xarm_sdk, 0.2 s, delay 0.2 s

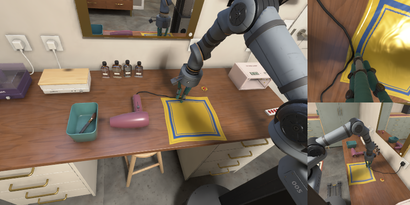R 234 -541 30, 0 -8 -100, -87 50 -4, 20. Base. Camera 552 8 645, -20 -64 -74, -98 18 11
arm.set_servo_cartesian([233.6, -540.6, 29.9, -177.5, -4.1, -120.1])
arm.set_gripper_position(135)
base.move(0.0, 0.0, 0.0)

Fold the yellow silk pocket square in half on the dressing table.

arm.set_servo_cartesian([233.9, -540.5, 15.6, -177.4, -4.3, -120.0])
base.move(0.1, 0.0, 0.0)
